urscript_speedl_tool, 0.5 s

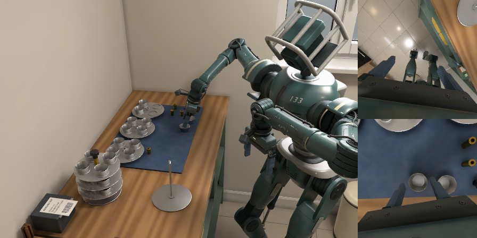R -2 956 1587, -34 94 4, 6 -2 100, 64. L 246 786 1017, 0 100 0, -46 0 89, 110. Base. Camera 1021, -2 51 86, 100 4 0

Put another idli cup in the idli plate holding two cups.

speedl(in_tool([-0.011, 0.001, 0.040, 0.00, 0.00, 0.00]), a=5) # right
rq_move(108) # right
speedl(in_tool([0.000, 0.000, 0.000, 0.00, 0.00, 0.00]), a=5) # left
rq_move(0) # left
set_base([0.000, 0.000, 0.000])
